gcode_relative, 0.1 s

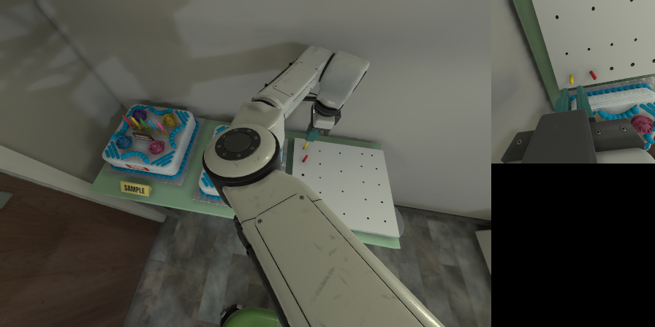R 880 50 92, -1 0 -100, -100 1 1, 16. Base. Head 10 64. Camera 503 206 579, 43 8 -90, 17 -99 0

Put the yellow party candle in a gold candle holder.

G91 G1 X0.5 Y-0.9 Z-3.7
